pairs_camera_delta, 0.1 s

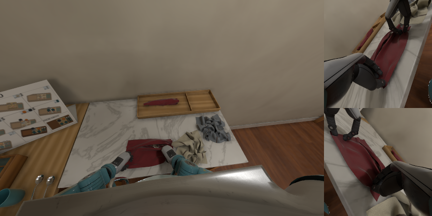R 26 269 599, -3 56 83, -45 -75 49, 4, tips 16 39 123, 21 58 125, 4 59 125. L -179 294 578, 2 56 83, -37 78 -51, 14, tips 15 -32 125, 21 -61 125, 4 -61 126. Base. Camera 1493, 0 -61 -79

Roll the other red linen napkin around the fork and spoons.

R: position x=+0 y=+1 z=+2 rotation rx=-0.1 ry=+0.1 rz=-0.1 grip=+6 thumb thumb_x=-1 thumb_y=-5 thumb_z=+1 index index_x=+0 index_y=+1 index_z=+0 middle middle_x=+0 middle_y=+0 middle_z=-1 | L: position x=+0 y=+2 z=+2 grip=-14 thumb thumb_x=+1 thumb_y=-11 thumb_z=-3 index index_x=+0 index_y=+6 index_z=-2 middle middle_x=+0 middle_y=+4 middle_z=-2 | base forward=+0 left=+0 turn_left=+0.0
